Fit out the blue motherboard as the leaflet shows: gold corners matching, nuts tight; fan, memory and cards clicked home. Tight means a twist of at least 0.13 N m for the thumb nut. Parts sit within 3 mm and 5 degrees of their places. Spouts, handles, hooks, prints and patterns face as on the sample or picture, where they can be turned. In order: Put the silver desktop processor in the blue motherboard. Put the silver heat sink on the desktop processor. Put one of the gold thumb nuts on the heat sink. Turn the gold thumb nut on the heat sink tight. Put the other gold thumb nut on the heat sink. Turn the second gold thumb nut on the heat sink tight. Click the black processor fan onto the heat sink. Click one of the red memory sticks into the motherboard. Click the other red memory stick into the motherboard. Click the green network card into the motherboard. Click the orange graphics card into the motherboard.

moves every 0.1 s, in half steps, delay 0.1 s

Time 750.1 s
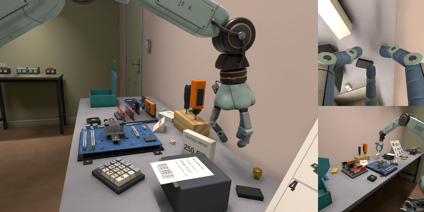C514 R555549365519598507594484469034t500475647i522512647m478513647e460464355

R542544477499486494500
R521540488500492496500
R507522496
R503508501
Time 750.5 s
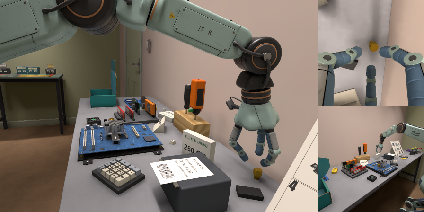C514 R565558359521597508596481480034t500475647i522512647m478513647e467478351

hold
R500500500
R500502500
R505514502499500498500
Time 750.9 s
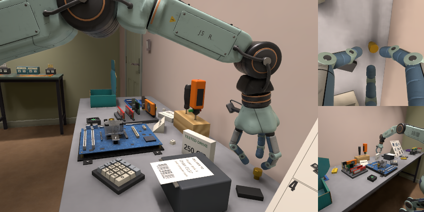C514 R565560359522597508596480480034t500475647i522512647m478513647e467479351

R510526506
R512532507501500497500
R510532506
R508526503499500498500
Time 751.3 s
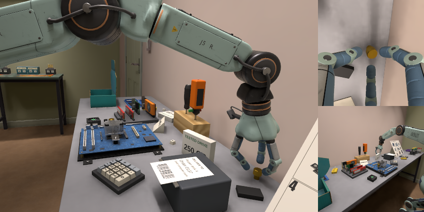C514 R567565360523597509596479480034t500475647i522512647m478513647e469482352

R505518502
R503512501
R500510500
hold
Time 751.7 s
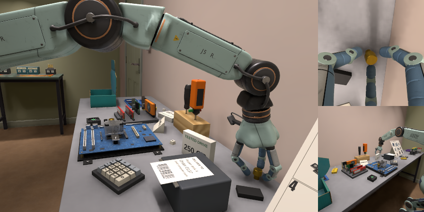C514 R568569361524597508596478480034t500475647i522512647m478513647e470486352

R500502500
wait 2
Rt500505500i496498500m504497500
hold
Rt500505500i496497500m504498500
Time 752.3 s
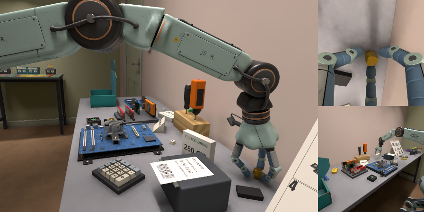C514 R568569361524597508596478480034t500475647i522512647m478513647e470486352

Rt500505500i495497500m505498500
Rt500505500m505498500
Rt500502499i498499499m502499499
Rt500505498i494497497m506496497
